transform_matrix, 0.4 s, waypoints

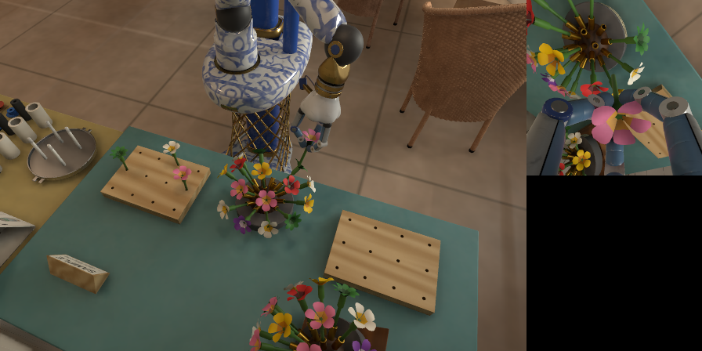R 412 347 249, 21 -13 -97, -23 96 -18, 8, tips 0 -9 144, 13 7 145, -10 6 145. Base. Camera 961 445 867, -55 -22 -81, -35 94 -1
matrix: -0.949 -0.231 0.214 0.412 -0.263 0.956 -0.131 0.347 -0.175 -0.181 -0.968 0.249; gripper: 0.008; thumb: 0.000 -0.009 0.144; index: 0.013 0.007 0.145; middle: -0.010 0.006 0.145
base: 0.000 0.000 0.000

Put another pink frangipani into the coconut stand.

matrix: -0.949 -0.231 0.214 0.412 -0.263 0.956 -0.132 0.348 -0.174 -0.182 -0.968 0.249; gripper: 0.000; thumb: 0.000 -0.005 0.142; index: 0.002 0.004 0.140; middle: 0.000 0.003 0.140
base: -0.006 -0.033 -0.001
